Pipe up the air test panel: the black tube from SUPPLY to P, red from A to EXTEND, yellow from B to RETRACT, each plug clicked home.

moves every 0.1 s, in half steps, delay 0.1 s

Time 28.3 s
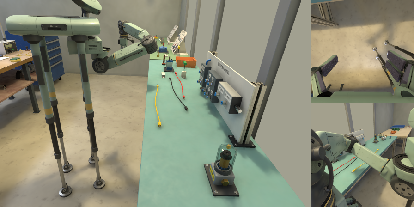C527 R440593654502600502492502400120e493556585

hold
B499499500
B498495500
B496489500
B494483500
B492478500
B490474500
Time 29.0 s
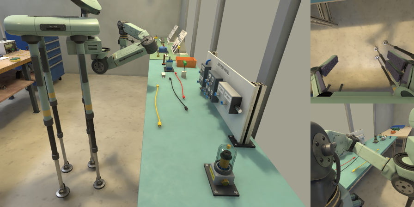C527 R441593648502600502492502400120e493556577

B488470500
B487466500
B486462500
B485460500
B484458500
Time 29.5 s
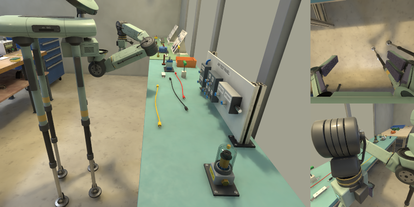C527 R441593629502600502492502400120e494556557

B484458499
B484457499
B485459500
B485460500
B485460500
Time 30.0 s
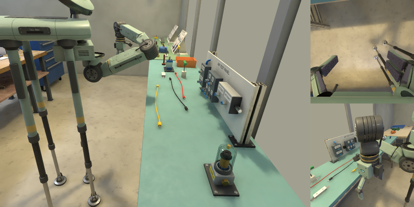C527 R441593605502600502492502400120e494556533

B485463500
B487467500
B489470500
B491474500
B492479500
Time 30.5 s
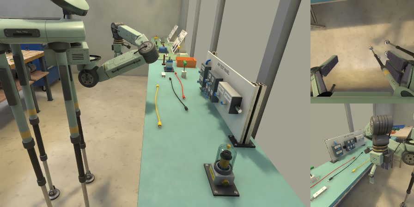C527 R441593585502600502492502400120e494556514

B494485500
B496490500
B498495500
hold
hold
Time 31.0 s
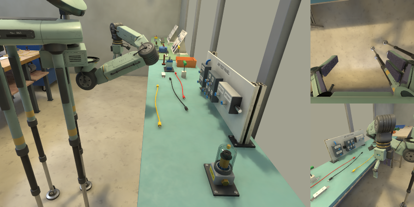C527 R441593578502600502492502400120e494556509

hold
hold
hold
R502500501
R506500501502498501500
R517500502504496500500e502500479
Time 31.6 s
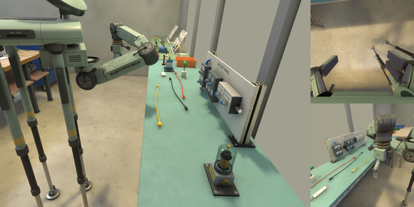C527 R442593578502600502492502400120e494556508

R528502502509494500500e499498462
R537502502512494499500e499500451
R548500501512492497500e498502441
R560498500515488496500e495502428
R572498495519486494500e487502416
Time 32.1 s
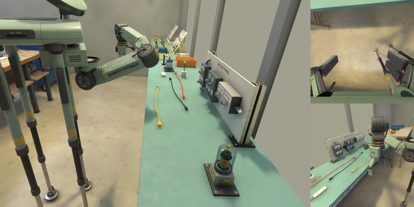C527 R453593579503599513500513401120e494556494

R580496490519484489500e484502410
R586494484519484485500e477502406
R594492477520484481500e468504402
R598488468518482477500e459502398
R601486458516482472500e450502402
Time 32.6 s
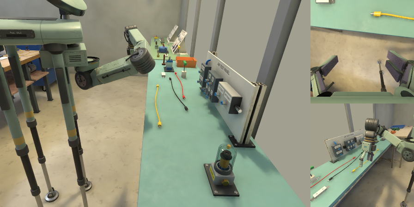C527 R477591573513594531519528406120e486557469

R601484449513484469500e443502403
R598482441510484465500e436504407
R591480436505484462500e432502416
R583478429501486462500e430502424
R576476426498488463500e427500431
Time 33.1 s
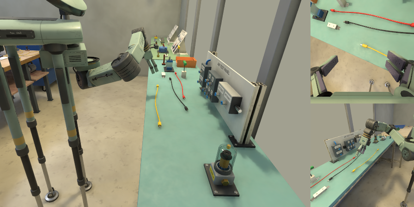C527 R503586557536584541542525413120e469559445

R567478426494488466500e429498441
R556480431493490468500e435502451
R544482437493494472500e441502460
R536484444492496476500e449500468
R527488453492496480500e458498477
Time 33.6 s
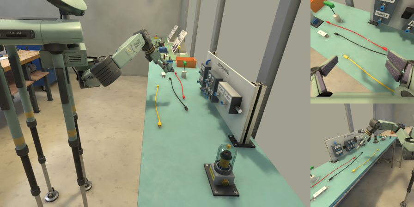C527 R517581538555573540554506416120e452559432

R518492469494496486500e469500485
R511494481e482500491
R504498493499500497500
R501500498
hold
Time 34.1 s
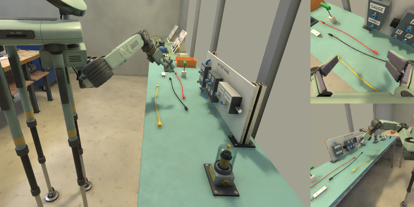C527 R520580534559571539555500417120e447559430

hold
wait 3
R512510495498490499460
R523522489495480497460
R532532484494472495460
R537536483495466493460
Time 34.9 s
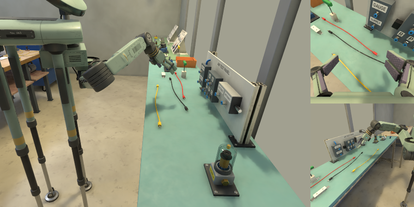C527 R524584531555571544566496425111e449567428

R540538482495462493460
R543538481493462492460
R541538480493464492460
R541540480490464493460
R541540480488462492460
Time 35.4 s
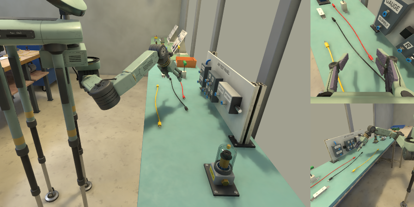C527 R535594526541571557587487452066e456585427

R542540478488462492464
R542540478488464492500
R541540480488466492500
R543540481492474494500
R540536482495486496500
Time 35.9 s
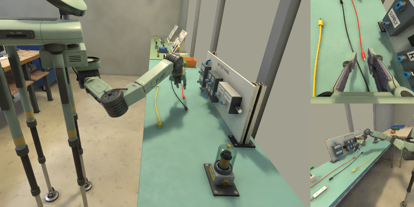C527 R546605521527574561596479484030e464594432

R524522487
hold
hold
R500498500500500500500
hold
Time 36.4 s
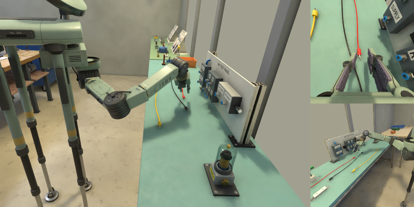C527 R550608519526575561596477486030e465595433

R500500500
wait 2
R502518514500498500503
R505536531
R506544538500498500500
R506542534500496500500
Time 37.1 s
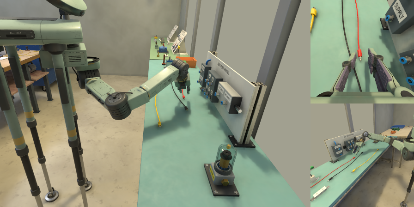C527 R550613523526575561597477487033e467598434

R504536524
R503524512
R500520504
R499520502
R500514500
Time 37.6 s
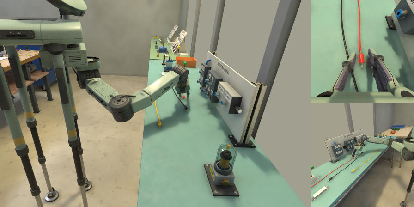C527 R551621528525575562597478489033e468602436

hold
hold
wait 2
R500504500500500500467
hold
hold
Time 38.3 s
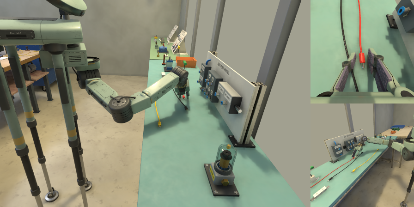C527 R551622528525574562597478488029e468603436

hold
hold
hold
hold
hold
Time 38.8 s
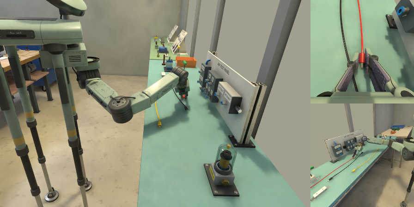C527 R551622528525574562597477488014e468602436

hold
hold
R497496492
R497484479
R498476454
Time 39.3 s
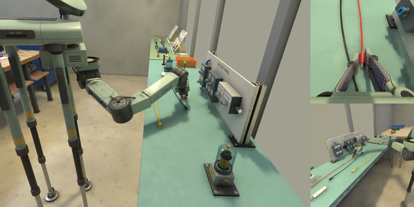C527 R551621526525574562597477488013e467602435

R495480424
R490488402500508500500
R488494392499520502500
R489496390499526502500
R489498386500528500500
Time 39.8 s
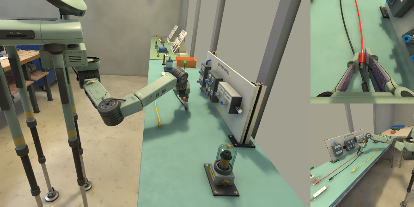C527 R548617500532575558595478476013e453602426

R490500388500528500500
R490500388498528499500
R488498387499528502500
R484498386499528502500
R482500387500528500500
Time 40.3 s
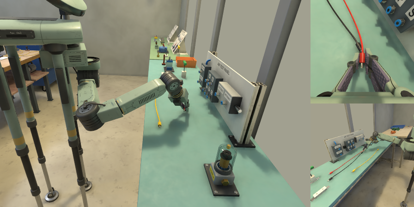C527 R545617472545575549586478455013e434603419

R479500392500528500500
R474500389500528500500
R469498389497528501500
R468500391497528501500
R465500394500528500500
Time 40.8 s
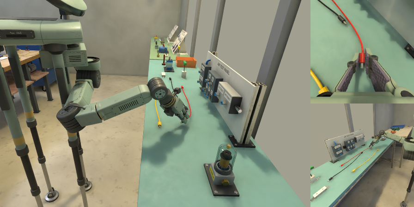C527 R538617442556575535572477434013e418604416

R461500397500528500500
R459500393500528500500
R460500394500528500500e469528505
R460500394500528500500e488556510
R461500392499530502500e500564513
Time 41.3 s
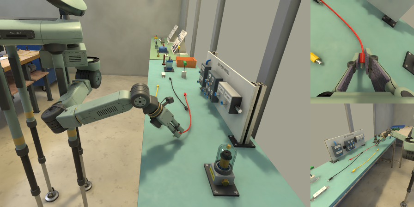C527 R527617414564574520552478418013e407610417

R462500395499530502500e504546511
R464500391497528501500e501528507
R467498390498528499500e501512503
R471498390500528500500e498496499
R474498389499530502500e500482496
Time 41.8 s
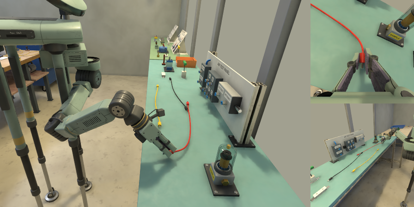C527 R516616384567574503529478407013e407617419

R478500398497528501500
R483502412498524499500
R486508429498520499500
R490514439498516499500
R491520449498514499500
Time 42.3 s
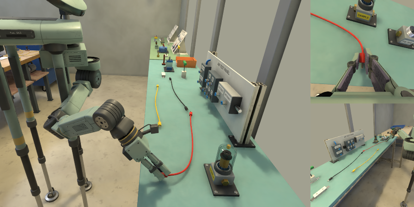C527 R511618360565575488508478403013e408613418

R494520462500512500500
R494514475500508500500
hold
R499502497
hold
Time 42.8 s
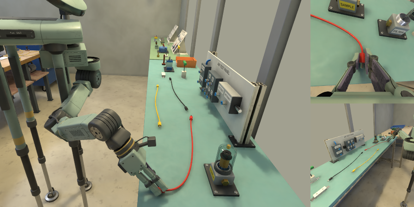C527 R509621353565574484501478403013e408613418

hold
R500500500500500500516
hold
hold
hold
hold
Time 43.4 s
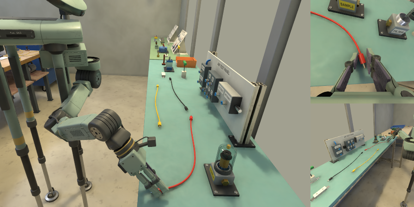C527 R509621353565574484501478403030e408613418

hold
R504486506
R506464516500502500500
R512454544500510500500
R522468578500522500500e494516504
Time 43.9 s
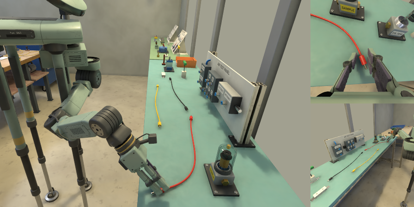C527 R510616355564574483499478403030e407611417

R531482600500530500500e498532508
R535492606499534497500
R534494608500534496500
R533496605501534494500
R534496608499534493500
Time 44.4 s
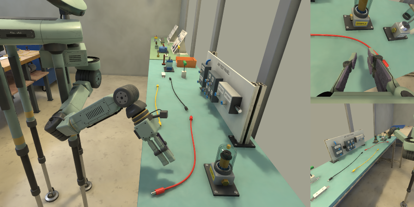C527 R518612382559573464471477407030e409617419

R534496608499534493500
R531496604498532495500
R531496604499532497500e563454493
R532496607501534498500e568412489
R531496604503534499500e578392496
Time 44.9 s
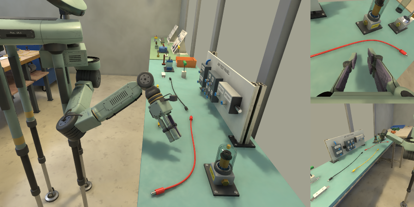C527 R527611411548569446442478421030e425608418

R531496604504534502500e593390510
R531496606505536504500
R531496606506538505500e612394544
R532496609509538504500e605378558
R528492607509538504500e602392574
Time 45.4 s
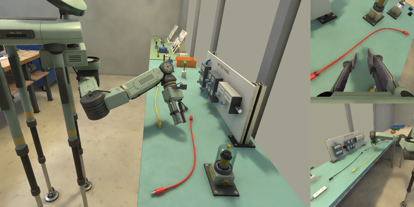C527 R537610442523572435418478447030e453579426

R532496609511538505500e599424584
R532494607512538503500e590430593
R531496606512536503500e579436598
R530496608510536503500e572448604
R530496608509536500500e566460608
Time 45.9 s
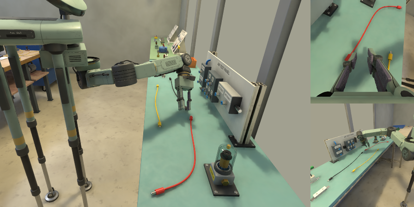C527 R545609469500578437406478473030e477561452

R530496599505528498500e554470600
R525496581503516499500e538482581
R517498557503508499500e524490556
R507500526
hold
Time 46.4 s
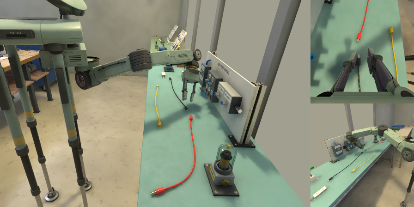C527 R551608491488580441403479491030e487556471

hold
hold
hold
R499528502
R500552504500502500500
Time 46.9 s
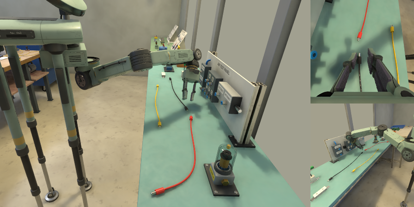C527 R551610491489580441403480491030e487557471

R500556504
R500544504500502500500
R499534502
R500526500
R500516500
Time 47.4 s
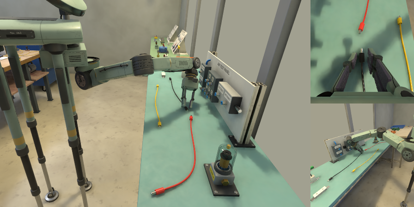C527 R551621491488580441402479492030e489563470

hold
hold
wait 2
R500502500502500501470
hold
hold
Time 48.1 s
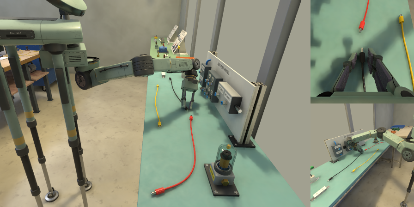C527 R551622491488580442402480492027e489563470

hold
hold
hold
hold
R500502500498500499500
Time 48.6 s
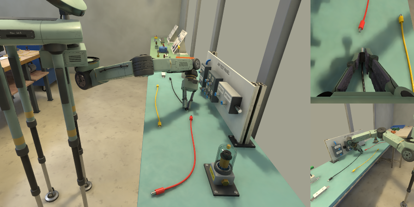C527 R551622491487580442403479492014e489563470

hold
hold
R502492501
R503472504500498500500
R504462506501488498500
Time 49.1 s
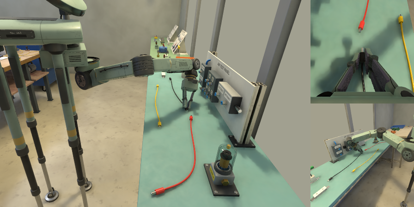C527 R551621492488580441402479492014e489562471

R505470507502474496500
R505482507500466496500
R506486510500462496500
R506486510503462495500
R506484510504462495500
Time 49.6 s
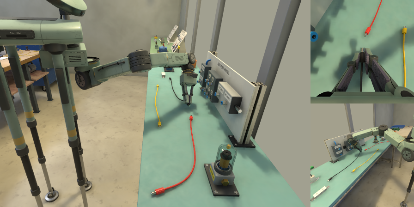C527 R553614494507580441408483466014e484555466

R506486510504462495500
R507486512503460495500e476494466
R505486512502462496500e483516461
R505488512504462497500e483520458
R507488512504462495500e480512464
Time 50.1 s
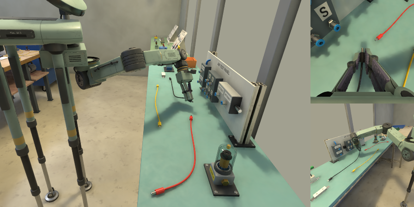C527 R554610497530581450425488435014e478556456

R507486512504462495500e482522460
R507486512505462498500e484534459
R508488511505462498500e479526461
R508488511504462495500
R507488512504462495500
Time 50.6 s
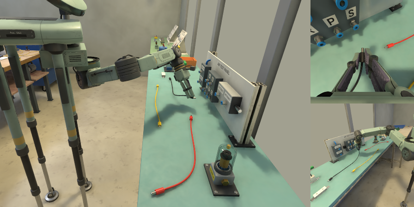C527 R556606500548582468453493412013e472561446

R509490513505462498500
R512490512506462501500
R513490511507462499500
R514492507505462498500
R519494507504468500500
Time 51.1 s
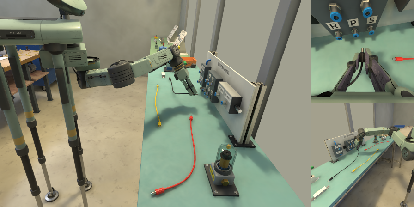C527 R559604503557582491487498401013e467567439

R525498503503480499500
R523500502501490498500
hold
R503500499500500500500
hold
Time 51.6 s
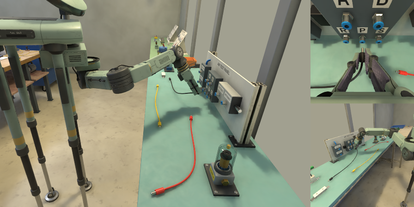C527 R564603504558582500501500400013e468569439

hold
hold
R513500500500496500500
R525500499500494500500
R524500501
R517500502500498500500
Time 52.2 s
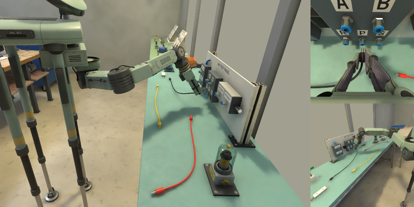C527 R568603504557582502503500400013e470570440

R515500501
R514500498499500497500
R510500498
hold
hold
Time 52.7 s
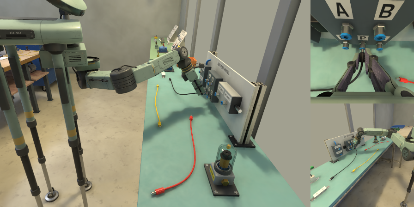C527 R569603504557582502504500400013e471570441

R514500498502500496500
R519500498501500494500
R521500497
R524500496
R524500496501502494500
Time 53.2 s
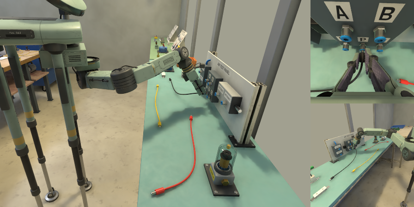C527 R571603504557582503504500400013e471571442

hold
hold
R524500496
R529500496500502491500
R533502496499502488500
